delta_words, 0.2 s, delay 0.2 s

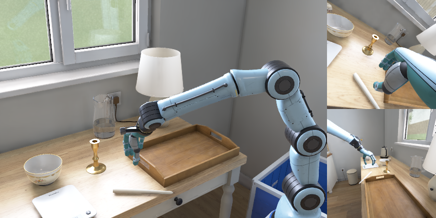R -97 714 1139, -3 100 -1, -43 0 90, 52, tips 18 21 148, 25 91 149, 5 91 149, -15 91 145, -33 94 130. Camera 869, 1 41 91, 100 -4 0

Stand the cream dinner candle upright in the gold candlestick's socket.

R left 22 down 52 near 25 cw 18 open 1t500500500i500500500m500501500r500500500l500500500
